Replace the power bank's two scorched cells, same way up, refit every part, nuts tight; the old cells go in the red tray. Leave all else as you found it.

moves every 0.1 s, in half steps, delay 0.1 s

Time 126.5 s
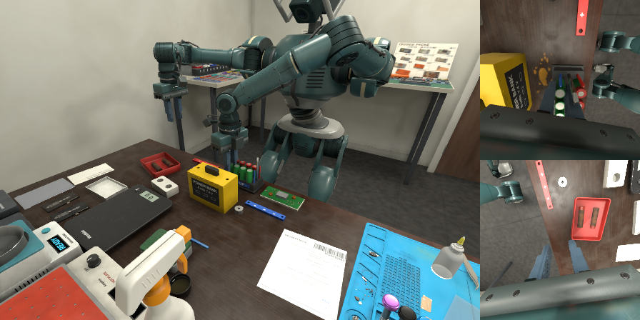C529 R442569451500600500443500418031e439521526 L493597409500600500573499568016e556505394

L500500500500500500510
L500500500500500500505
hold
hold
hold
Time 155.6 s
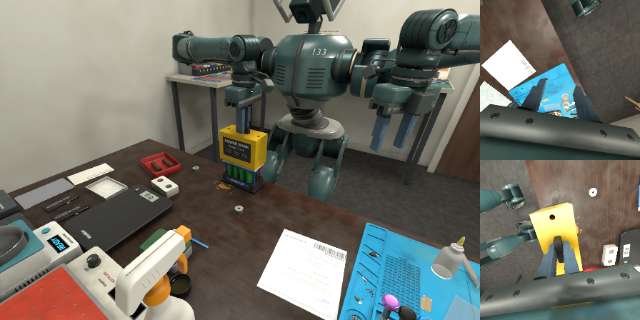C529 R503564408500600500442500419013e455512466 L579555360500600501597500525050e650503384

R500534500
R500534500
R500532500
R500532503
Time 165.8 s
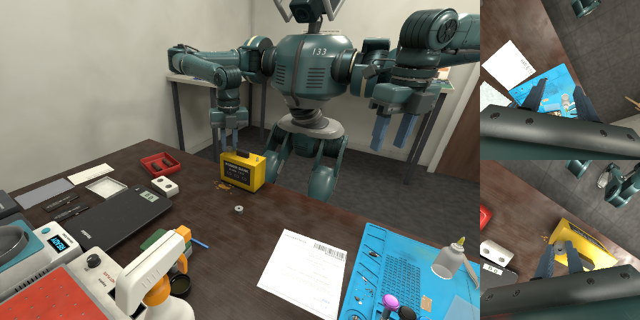C529 R492582415500600500598500518021e447522476 L579555360500600500597500525050e650502384

R500502500500558500500
R500502500500584500500
R500502500500602500500e501492499
R500502500500610500500
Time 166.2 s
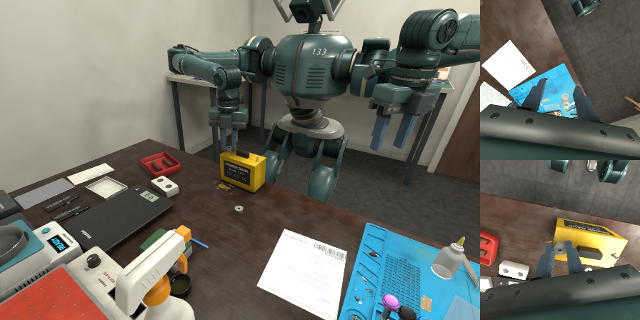C529 R492582415500600500596500471021e447522476 L579555360500600501597500525050e650502384

R500502500500612500500
R500502500500612500500
R500502500500612500500
R500502500500610500500
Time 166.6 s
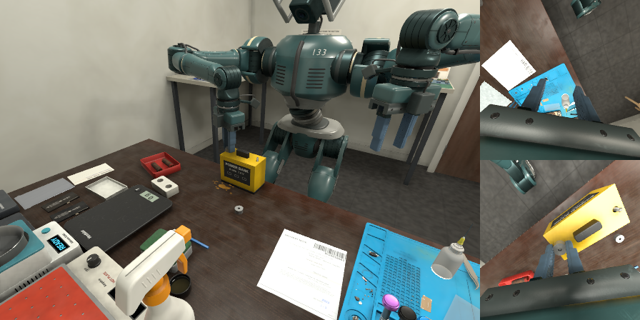C529 R492582415500600500544500410021e447521476 L579555360500600501597500525050e650502384

R500502500500612500500
R500502500500612500500e501492499
R500502500500606500500
R500502500501580501500
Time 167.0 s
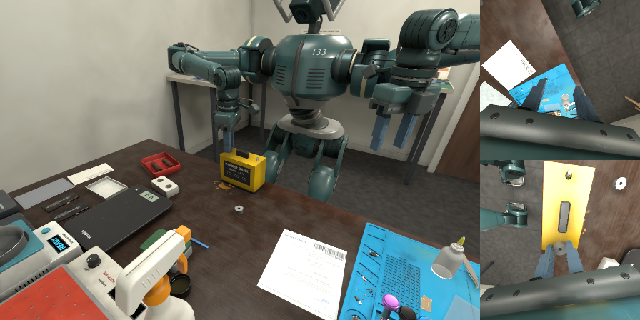C529 R492582415500600500463500407021e447521476 L579555360500600500597500525050e650502384

R500502500501554501500
R500502500500540500500
R500502500500536500500
R500502500500536500500
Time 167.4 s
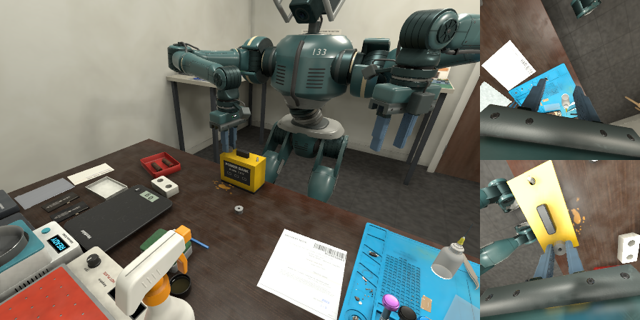C529 R492582415500600500429500429021e447520476 L579555360500600501597500525050e650502384

R500502500500542500500
R500502500499568501500
R500502500499594501500
R500502500500608500500e501492499
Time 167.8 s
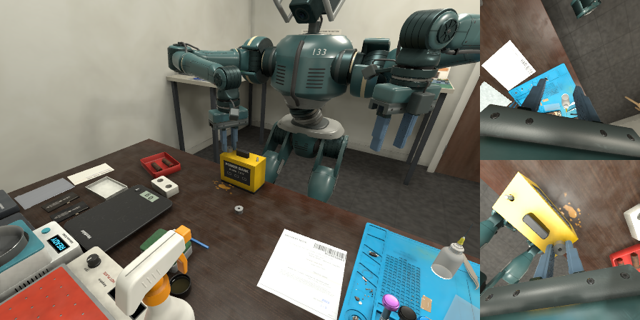C529 R492582415500600500406500465021e447521476 L579555360500600501597500525050e650502384

R500502500500612500500
R501502501501612501500
R501502501501610501500
R501502501501612501500
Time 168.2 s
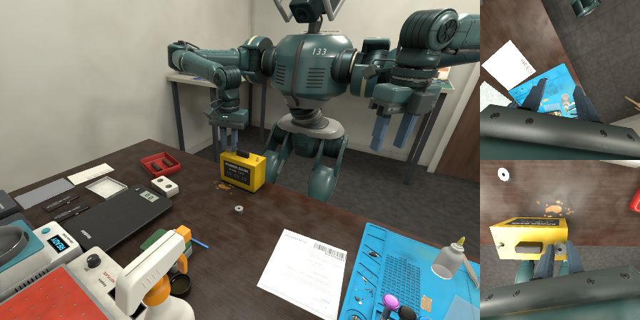C529 R492582415500600500411500546021e447519476 L579555360500600501597500525050e650502384

R500502500500610500500
R500502500501612501500e501492499
R500502500501612501500
R500502500501612501500
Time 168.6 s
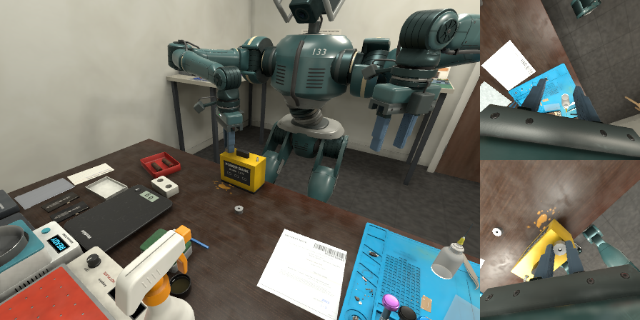C529 R492582415500600500474500596021e447519476 L579555360500600501597500525050e650502384

R500502500501608501500
R500502500501592501500
R500502500500572500510
R500502500500542500500
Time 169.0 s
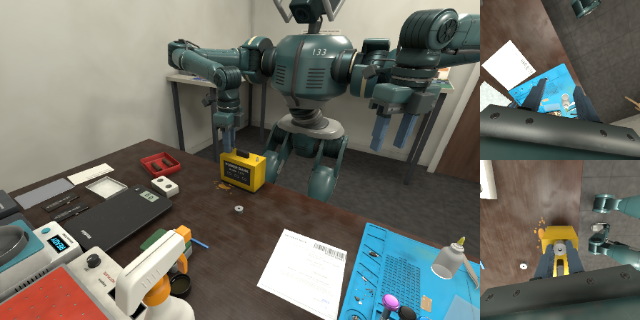C529 R492582415500600500545500589021e447518476 L579555360500600501597500525050e650502384

hold
hold
R500498500500494500500
R500500500500472500500
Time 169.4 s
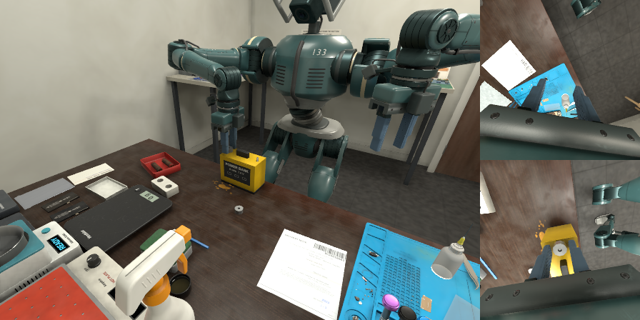C529 R492582415500600500555500584031e447518476 L579555360500600501597500525050e650502384

R500500500500444500500
R500500500500416500500e500498500
R500500500500396500500
R500500500500388500500
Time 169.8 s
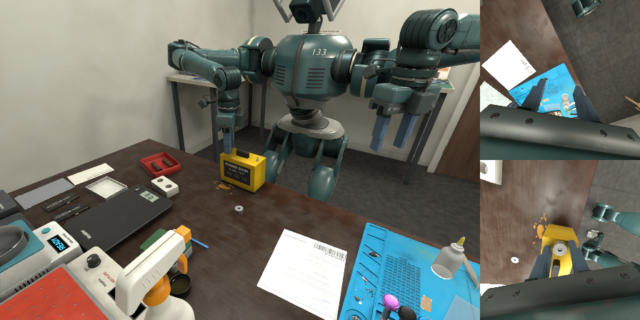C529 R492582415500600500499500600031e447518476 L579555360500600501597500525050e650502384

R500500500500388500500
R500500500500388500500
R501500501500388500500e500500500
R500500500500386500500
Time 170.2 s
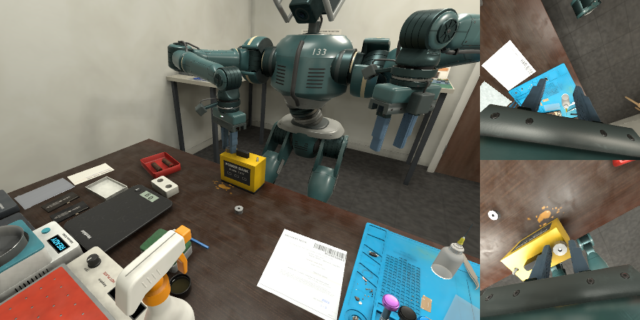C529 R492582415500600500432500574031e447520476 L579555360500600501597500525050e650502384

R500500500500386500500
R499500501501388499500
R499500501501388499500
R499500499500388500500e501496499
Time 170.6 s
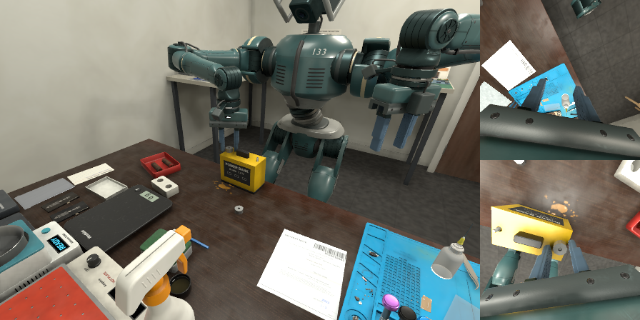C529 R492582416500600500400500498031e447520476 L579555360500600501597500525050e650502384

R499500499500388500500
R500498500500386500500
R500500500501386499500
R500500500501386499500
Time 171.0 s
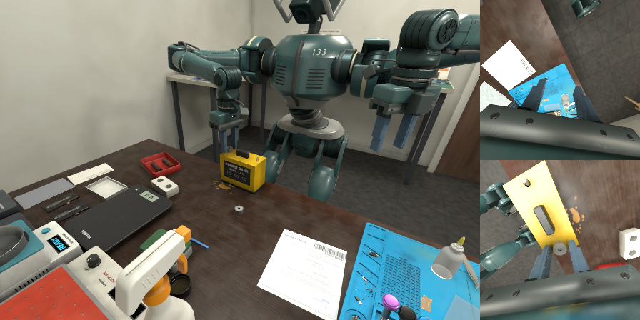C529 R492582415500600500435500424031e447520476 L579555360500600501597500525050e650502384

R501500499501386499500
R500500500500388500500
R500500500499388499500e500500500
R500500500501388499500
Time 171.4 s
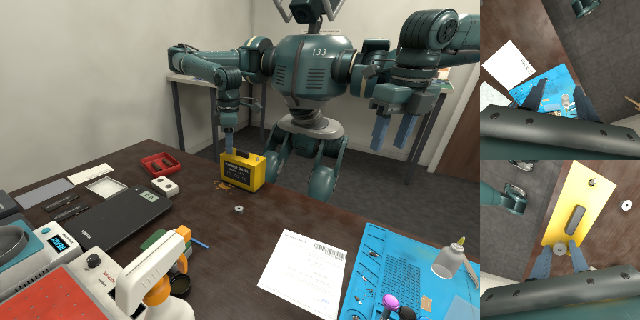C529 R492582415500600500523500403031e447521476 L579555360500600501597500525050e650502384

R500500500501386499500
R500502500500386500500
R500500500500386500500
R500500500500386500500
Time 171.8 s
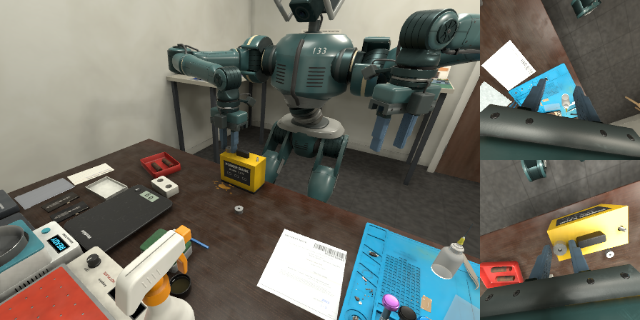C529 R492582415500600500583500444031e447522476 L579555360500600501597500525050e650502384

R500500500500390500500
R500500500500406500500e501498499
R500500500501428499500
R500498500501458499500
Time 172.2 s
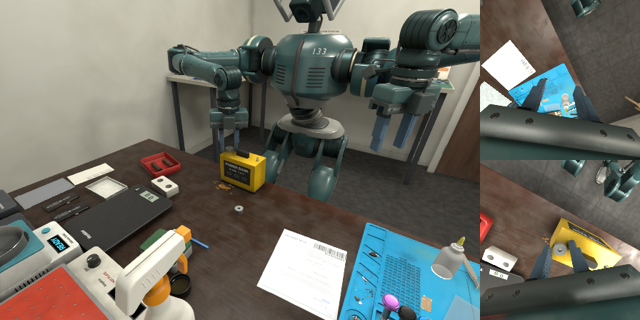C529 R492582415500600500599500515031e447522476 L579555360500600501597500525050e650502384

R500498500500486500500
hold
hold
R500500500500500500479
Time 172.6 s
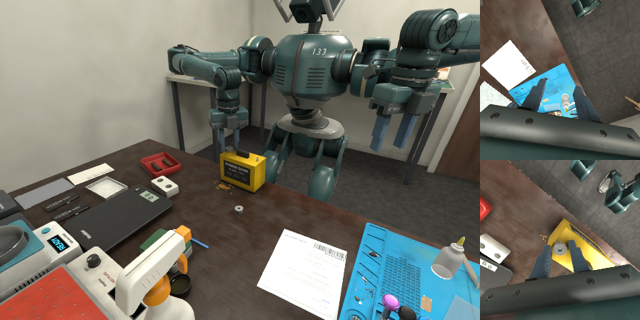C529 R492582415500600500596500527031e447522476 L579555360500600501597500525050e650502384

hold
hold
hold
hold
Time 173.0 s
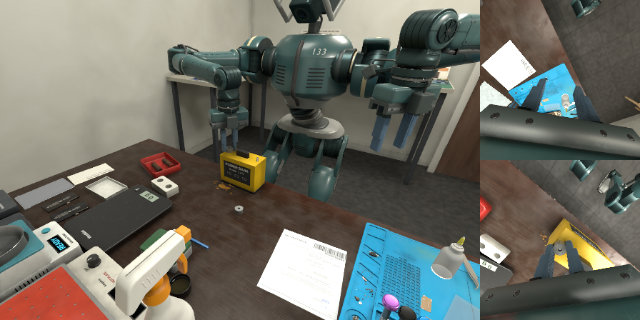C529 R492582415500600500596500527021e447522476 L579555360500600501597500525050e650502384

hold
R500500500500516500500
R500500500500542500500
R500500500500572500500
R500500500500596500500e501492499
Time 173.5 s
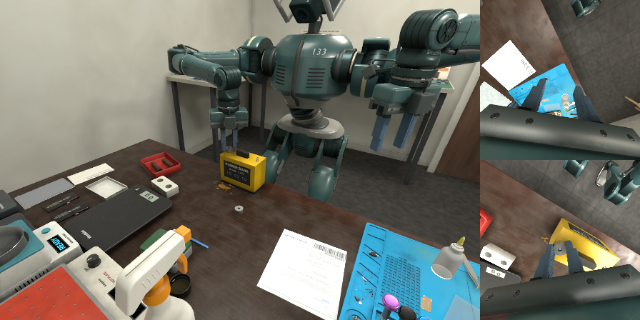C529 R492582415500600500600500506021e447522476 L579555360500600501597500525050e650502384

R500500500499608501500
R500500500499612501500
R500500500500612500500
R500500500500614500500
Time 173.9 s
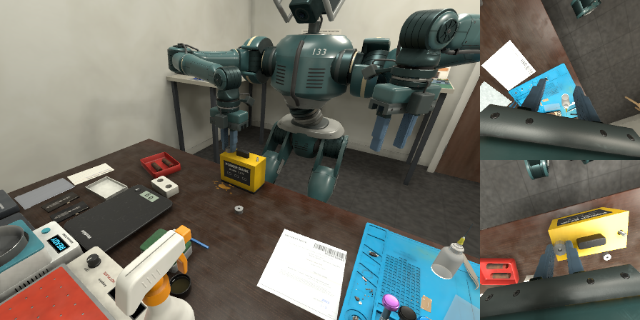C529 R492582415500600500566500425021e447522476 L579555360500600501597500525050e650502384

R500500500500614500500
R500500500500612500500e501494499
R500500500501612501500
R500500500501614501500
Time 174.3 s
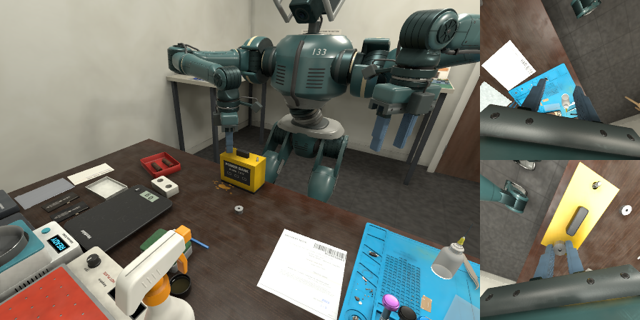C529 R492582415500600500499500400021e447521476 L579555360500600501597500525050e650502384

R500500500499614501500
R500500500499612501500
R500500500500614500500e501492499
R500500500500614500500
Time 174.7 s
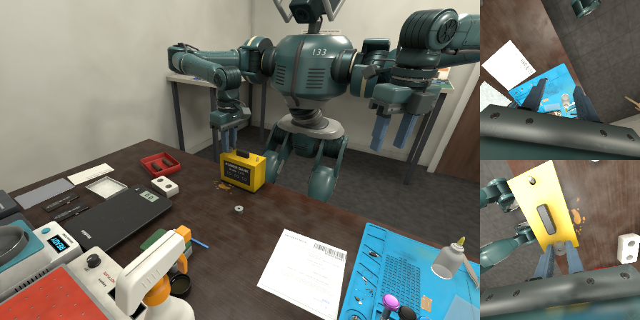C529 R492582415500600500424500435021e447521476 L579555360500600501597500525050e650502384

R500500500501612501500
R500500500501614501500
R500500500499614501500
R500500500499612501500
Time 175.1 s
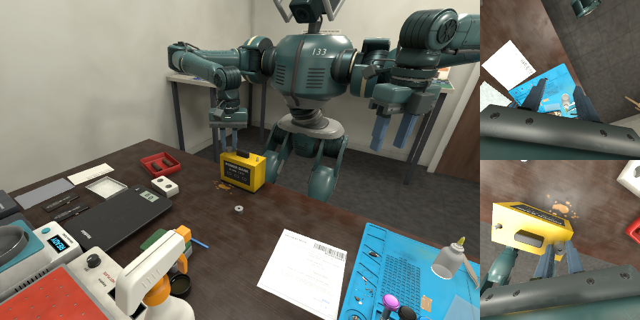C529 R492582415500600500401500513021e447520476 L579555360500600501597500525050e650502384

R500500500501612501500e500494500
R500500500501614501500
R500500500501614501500
R500500500500614503500e501492499
